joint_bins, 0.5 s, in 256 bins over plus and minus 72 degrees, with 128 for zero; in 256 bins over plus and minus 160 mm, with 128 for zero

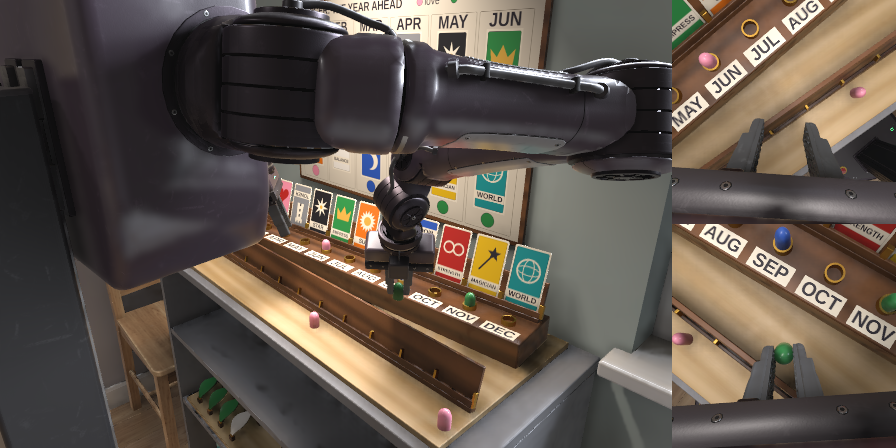R joints 82 39 -106 115 -50 -28 -61, 446 -49 1008, 33 26 -91, 60 -80 -1, 17. L joints 94 76 -110 123 -56 -8 -91, 427 243 1054, 24 -24 -94, -70 -71 0, 38. Torso joints 891. Base. Camera -176 -530 1428, 65 67 -36, 71 -71 -2

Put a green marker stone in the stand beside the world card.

130 153 124 114 149 153 84 1 128 128 128 128 128 128 128 88 128 128 128 128
